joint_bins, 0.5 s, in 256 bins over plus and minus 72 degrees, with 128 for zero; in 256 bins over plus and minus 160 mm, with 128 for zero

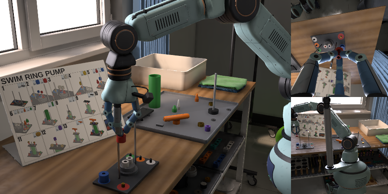R joints -43 33 66 -11 74 4, 445 380 187, 2 -5 -100, 75 66 -2, 8, tips 0 -13 145, 9 5 145, -11 6 144. Torso joints 144. Base. Camera 119 1156 565, 30 -90 -32, -95 -31 0

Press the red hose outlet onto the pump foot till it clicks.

130 138 140 126 107 132 0 128 128 128 128 129 129 128 128 128 128 128 128 128
